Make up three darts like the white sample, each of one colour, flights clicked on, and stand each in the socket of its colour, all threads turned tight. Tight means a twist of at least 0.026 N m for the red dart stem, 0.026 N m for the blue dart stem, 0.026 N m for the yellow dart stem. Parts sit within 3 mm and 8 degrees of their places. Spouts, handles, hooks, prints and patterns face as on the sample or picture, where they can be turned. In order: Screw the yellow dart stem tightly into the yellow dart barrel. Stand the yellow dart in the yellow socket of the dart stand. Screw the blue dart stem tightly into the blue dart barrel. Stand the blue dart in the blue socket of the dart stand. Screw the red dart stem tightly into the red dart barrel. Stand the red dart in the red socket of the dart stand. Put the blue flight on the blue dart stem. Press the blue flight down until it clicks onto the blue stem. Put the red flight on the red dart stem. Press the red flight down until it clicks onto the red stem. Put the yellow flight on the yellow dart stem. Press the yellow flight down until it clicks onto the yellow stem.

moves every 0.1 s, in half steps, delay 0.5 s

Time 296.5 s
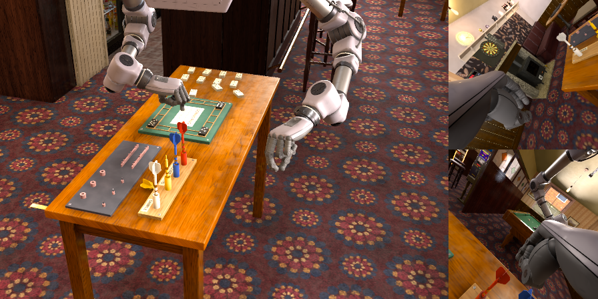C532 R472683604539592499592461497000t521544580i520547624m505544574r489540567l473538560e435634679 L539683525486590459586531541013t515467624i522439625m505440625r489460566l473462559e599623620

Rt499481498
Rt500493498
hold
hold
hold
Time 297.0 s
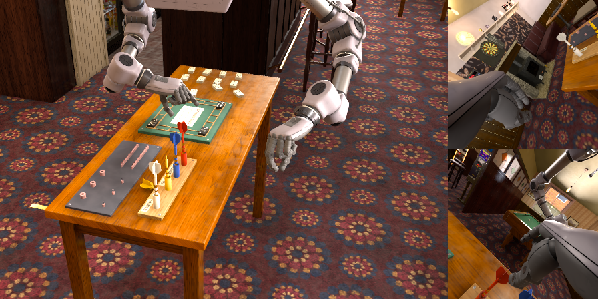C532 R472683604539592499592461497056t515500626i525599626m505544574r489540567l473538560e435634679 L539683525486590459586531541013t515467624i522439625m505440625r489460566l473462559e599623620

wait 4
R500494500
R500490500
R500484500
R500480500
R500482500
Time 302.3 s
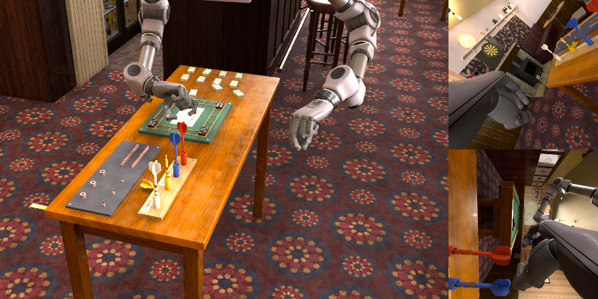C532 R474690603530550419595474519019t516523608i523571609m505544574r489540566l473538559e445635705 L558683551487590459586531541013t515467624i522439625m505440625r489460566l473462559e617623647

hold
hold
R500504500
R500510500
R500518500
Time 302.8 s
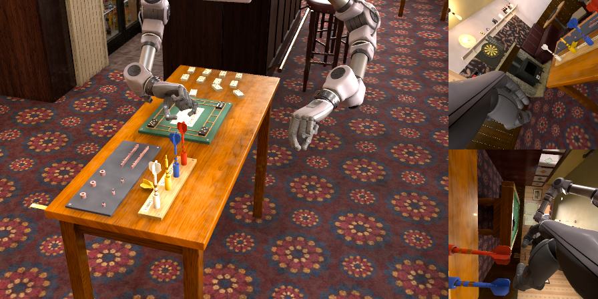C532 R474690603530549418595474519020t515522608i523570609m505543574r489540566l473538560e445635705 L558683551487590459586531541013t515467624i522439625m505440625r489460566l473462559e617623647

R500524500
R500524500501500502500
R500524500
R500524500
R500522500
R500516500
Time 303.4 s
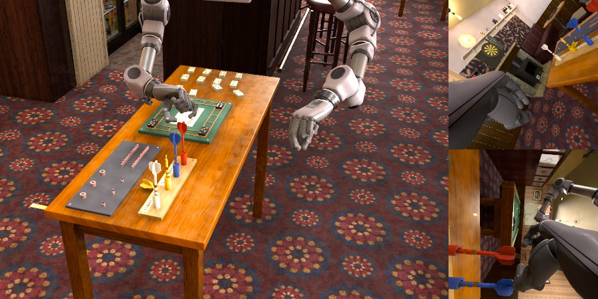C532 R474693603530549418595474519021t515521608i523571609m505543574r489540566l473538560e445636704 L558683551487590459586531541013t515467624i522439625m505440625r489460566l473462559e617623647

R500508500
R500504500
hold
hold
hold
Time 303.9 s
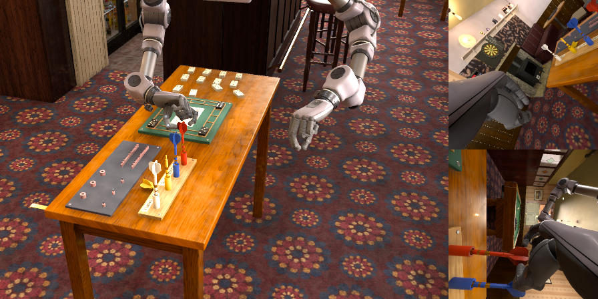C532 R474699603530550419595475519021t515521608i523571609m505543574r489540566l473538560e446638702 L558683551487590459586531541013t515467624i522439625m505440625r489460566l473462559e617623647

Rt500503500i500497500
Rt500505500i500495500
hold
Ri500495500
Ri500495500
Rt500501500i500495500
Rt500502500i500495500
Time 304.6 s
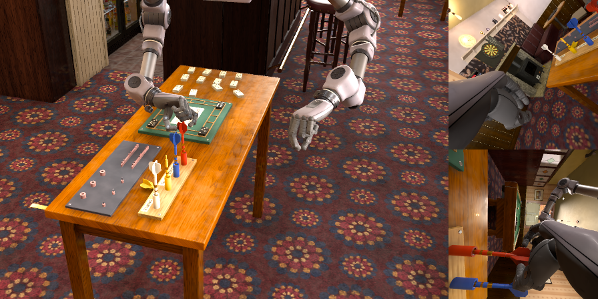C532 R474700603530550419595475519021t515521608i523571609m505543574r489540566l473538560e446638701 L558683551487590459586531541013t515467624i522439625m505440625r489460566l473462559e617623647

Rt500503500i500495500
Rt500504500i500495500
Rt500504500i500495500
Rt500504500i500495500
Rt500504500i500495500
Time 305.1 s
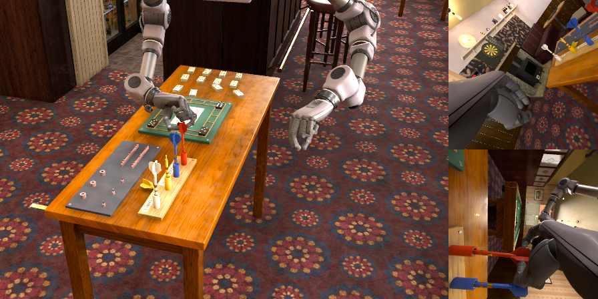C532 R474700603530550419595475519011t516527608i522562609m505543574r489540566l473538560e446638701 L558683551487590459586531541013t515467624i522439625m505440625r489460566l473462559e617623647

Rt500500499i500499499
Rt501502498i500497497m500500499r500500499l500500499
Rt501505497i500495496m500500497r500500497l500500497
Rt501506498
Ri499494498m500500497r500500497
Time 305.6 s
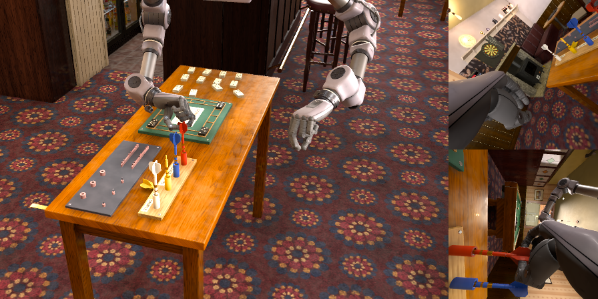C532 R474700603530550419595475519003t516531608i522555610m505543574r489540566l473538560e446638701 L558683551487590459586531541013t515467624i522439625m505440625r489460566l473462559e617623647

Rt500504500i500496499m500500497r500500497l500500498
Rt500503500i500497499m500500497l500500498
Rt500503499m500500497r500501497l500500498
Rm500500497l500501498
R500500500500498500500r500501499
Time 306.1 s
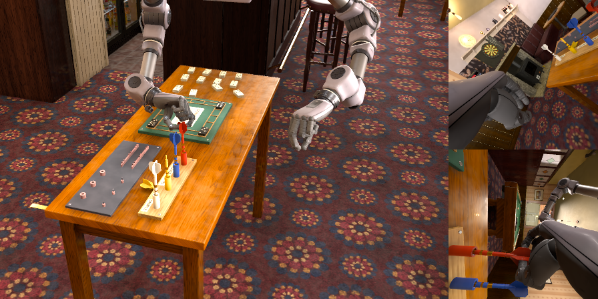C532 R474700603530550419595475519002t516532608i522554609m505543572r489540564l473538558e446638701 L558683551487590459586531541013t515467624i522439625m505440625r489460566l473462559e617623647

R500500500500494500500
R500498500498486501500
R501498502498478501500
R501498502498474504500
R501496502498472504500
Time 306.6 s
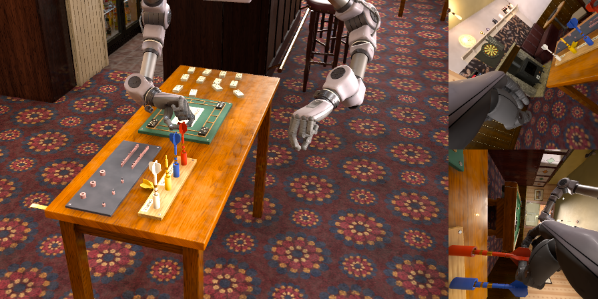C532 R474700603530550419595475519002t516532608i521554610m505544568r489540560l473538555e446638701 L558683551487590459586531541013t515467624i522439625m505440625r489460566l473462559e617623647

R503496501498476501500
R500498500498482501500
R500500500498490501500
R500500500
hold
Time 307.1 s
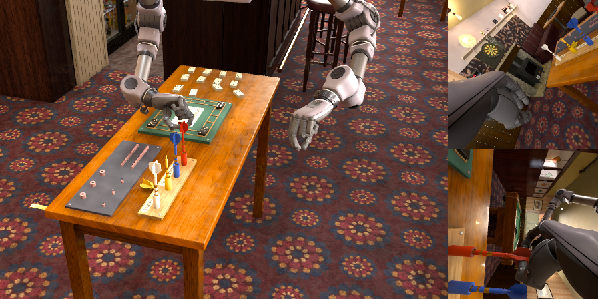C532 R474700604540550423591477533002t515532608i521554610m505543566r488541559l473539554e441641698 L558683551487590459586531541013t515467624i522439625m505440625r489460566l473462559e617623647

hold
R501502502501504502500
R502506503501510502500
R502506503
R501504502
